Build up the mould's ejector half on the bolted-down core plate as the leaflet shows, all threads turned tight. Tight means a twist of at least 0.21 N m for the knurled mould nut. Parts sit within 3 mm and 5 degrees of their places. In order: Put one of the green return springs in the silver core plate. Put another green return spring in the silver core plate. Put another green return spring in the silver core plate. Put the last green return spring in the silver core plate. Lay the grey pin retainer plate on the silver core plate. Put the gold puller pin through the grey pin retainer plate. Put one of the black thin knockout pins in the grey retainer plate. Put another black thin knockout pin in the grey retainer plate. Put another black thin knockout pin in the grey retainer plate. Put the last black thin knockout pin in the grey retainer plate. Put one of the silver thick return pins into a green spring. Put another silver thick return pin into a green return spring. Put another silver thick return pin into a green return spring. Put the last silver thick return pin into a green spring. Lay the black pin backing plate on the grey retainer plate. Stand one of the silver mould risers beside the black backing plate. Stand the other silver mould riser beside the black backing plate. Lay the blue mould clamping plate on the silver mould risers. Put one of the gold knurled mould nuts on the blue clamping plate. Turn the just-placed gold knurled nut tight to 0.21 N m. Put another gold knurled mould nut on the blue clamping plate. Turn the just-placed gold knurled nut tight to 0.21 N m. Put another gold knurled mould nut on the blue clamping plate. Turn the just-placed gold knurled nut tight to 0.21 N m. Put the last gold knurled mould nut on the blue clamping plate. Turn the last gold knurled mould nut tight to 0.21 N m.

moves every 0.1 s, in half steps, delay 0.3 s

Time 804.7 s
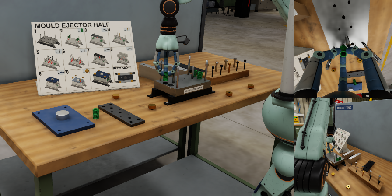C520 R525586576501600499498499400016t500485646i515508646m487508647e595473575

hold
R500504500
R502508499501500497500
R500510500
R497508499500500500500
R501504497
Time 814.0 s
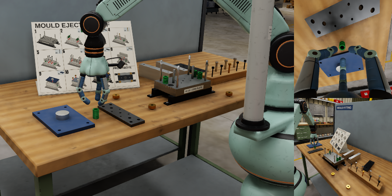C520 R464594517501600499484499401033t500475647i521512647m479512647e536486516

R500532500
R500520500
hold
hold
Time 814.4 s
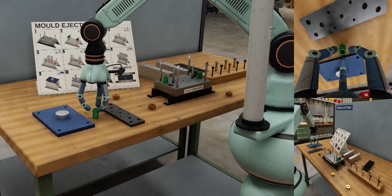C520 R464601517502600499484499401033t500475647i521512647m479512647e534488516

hold
Rt500505500i496497500m505497500
hold
Rt500505500i495497500
Rt500505500i495498500m505497500
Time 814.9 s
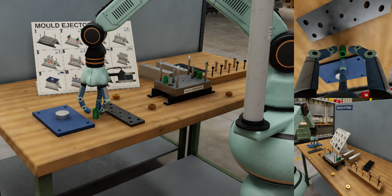C520 R464603517501600499484499401033t500475647i521512647m479512647e533489516

Rt500505500i495498500m505497500
Rt500505500i495497500m505497500
Rt500502499i498499499m502499499
Rt500506497i493496496m507496496
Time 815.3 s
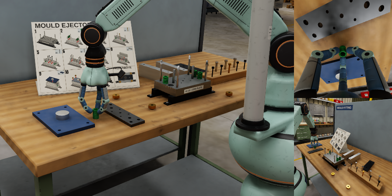C520 R464603517501600499484499401020t500482647i516509647m484509647e533489516

Rt500510495i488493493m513493493
Rt500512494i486492492m515491491
R501486502t500509496i489493494m512492493
R503464501500502500500t500507497i490495495m509493495
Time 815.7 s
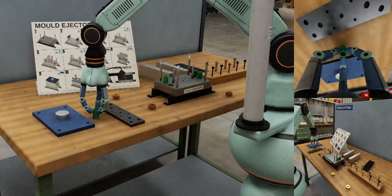C520 R464603517501600499484499401018t500483647i514508647m485509647e533489516

R510450506500506500500
R523448517500510500500
R534454527502512499500m509494495
R539462533502514499500
